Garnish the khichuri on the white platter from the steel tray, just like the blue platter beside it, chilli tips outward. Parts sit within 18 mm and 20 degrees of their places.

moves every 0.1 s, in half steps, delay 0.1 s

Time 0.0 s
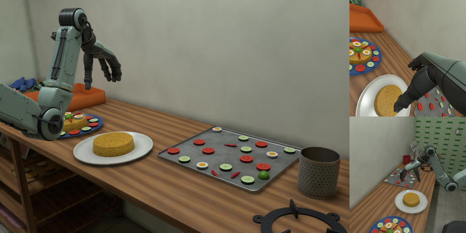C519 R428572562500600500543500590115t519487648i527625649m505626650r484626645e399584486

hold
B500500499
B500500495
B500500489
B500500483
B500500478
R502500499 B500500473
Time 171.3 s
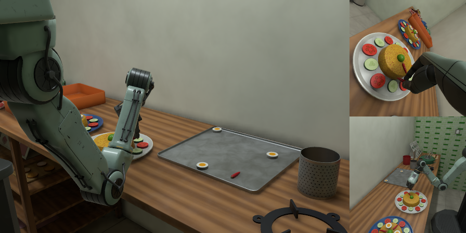C519 R456619545520597516436500577000t520545648i522566650m508553585r487549575e444623460

R419498497503470501500
R434502498501474502500
R445504499500480500500
R459508499500490500500
R470512499
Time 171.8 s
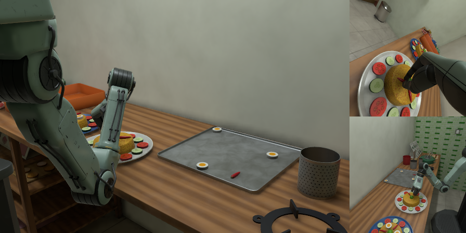C519 R435619544516596522418501557000t520545648i522566650m508553585r487549575e438624461

R486514498501500502500
R497512499
R501506502
hold
R500500500
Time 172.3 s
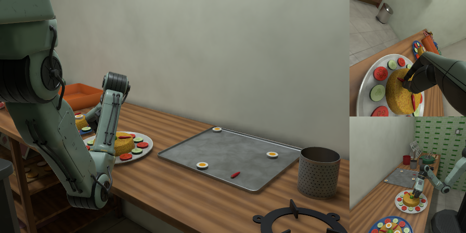C519 R431622544515596523417500556000t520545648i522566650m508553585r487549575e436625459

hold
Rt501502499i500497499m500500499
R500498500t500501500i500499500
Rt500499500i500501500m500500501
R500496500m500500501
Rt500499500i500501500
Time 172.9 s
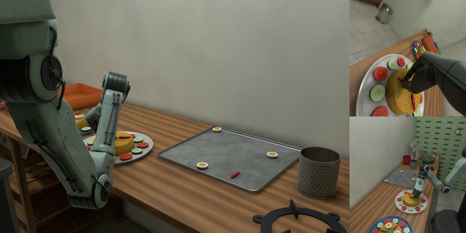C519 R431621544515596523417500556000t520544649i522566651m508553584r487549575e436625459

Rt500499500i500501500
Rt500497500i500503500
Rt500493500i499508500m500500501r500500501
Rt500494500m500500503r500499503
Rr500499504
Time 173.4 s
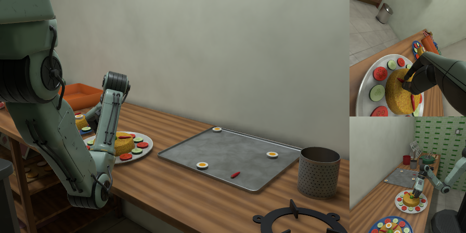C519 R431621544515596523417500556001t519541649i522570650m508553585r487549575e436625459

Ri499502500m500500502
R500498500m500500502r500500502
R500496500
R500492500500504500500
R500486500498514501500
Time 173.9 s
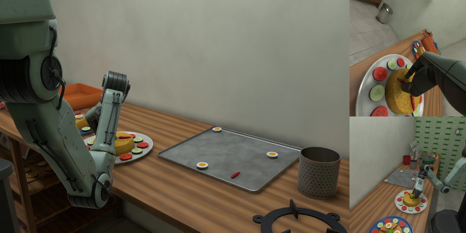C519 R431621544515596523417500556008t519537649i521575650m508553589r487548579e436625459

R504484500495524503500
R510484497494532505500
R517484494496536505500
R526486489496536505500
R533490485497536506500
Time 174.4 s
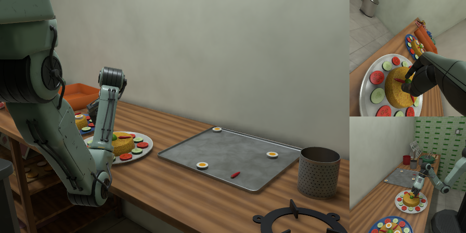C519 R433616543517597516433500574008t519537649i521575650m508553589r487548579e435624460

R539494484497536506500
R544496482497536506500
R547498478497536506500
R551498476497536506500
R552498478497536506500
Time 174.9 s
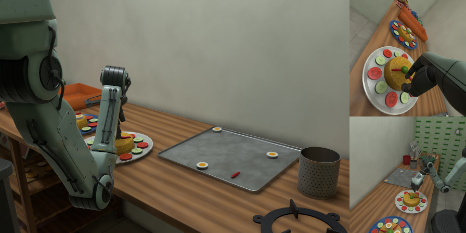C519 R444615538514599507463499593008t519537649i521575650m508553589r487548579e437626458

R552500478497536506500
R551502476498536505500
R552502475499538507500
R552502475499538507500
R552502475498536505500
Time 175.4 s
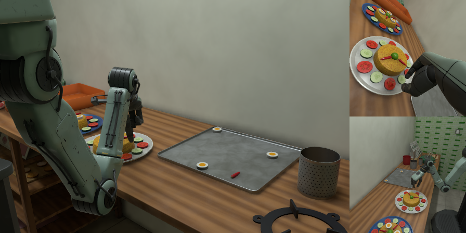C519 R459615531508600501497499600008t519537649i521575650m508553589r487548579e441627454

R551504476501536506500
R551504476501536506500
R552504473501536506500
R552504473503536505500
R552504475503536505500
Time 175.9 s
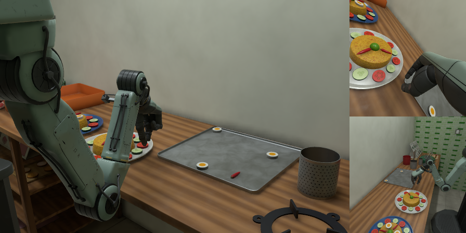C519 R473616524500600500532500595008t519537649i521575650m508553589r487548579e443628449

R551504476503536505500
R550506474503536505500
R551506472503538505500
R551506472505538504500
R550506474505536504500
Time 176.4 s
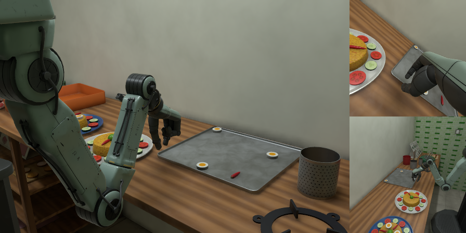C519 R485617518495600504560500580008t519537649i521575650m508553589r487548579e445629445

R550506474505536504500
R552506473504536503500
R549506473505536502500
R549506473506536503500
R549506473506536503500
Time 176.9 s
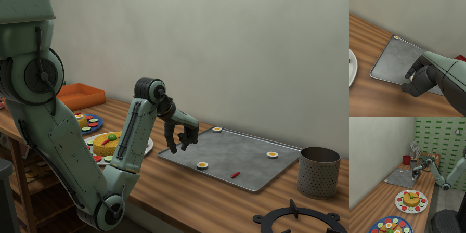C519 R501619510493599512586500551008t519537649i521575650m508553589r487548579e447630442

R549506473505538502500
R547506473505538502500
R547506473507536501500
R547506473506536499500
R546508472506536499500
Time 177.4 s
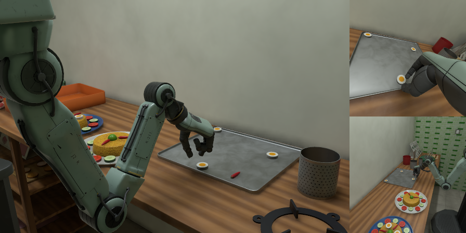C519 R514621503495598521598501518008t519537649i521575650m508553589r487548579e449630440

R547508473506536499500
R547508473506538499500
R547508473508538498500
R544508475507536496500
R542508476505536497500
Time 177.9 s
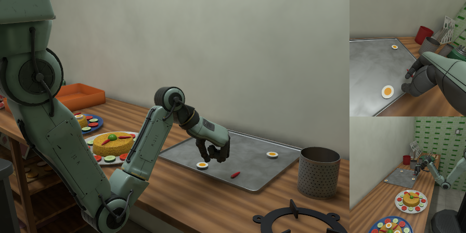C519 R527623496503596527599501486008t519537649i521575650m508553589r487548579e450629439

R536508479505538497500
R531510482507538496500
R527508486506536495500
R523508488504536495500
R515510490504536495500
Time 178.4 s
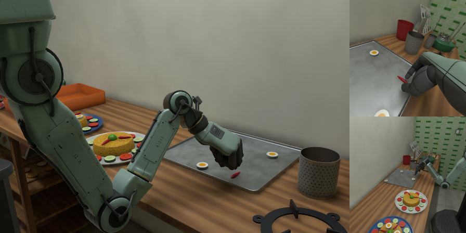C519 R538625490517594530587500450008t519537649i521575650m508553589r487548579e452629440

R506512495506536495500
R502512499504532495500
R498508501503526496500
R498504501501516497500
hold
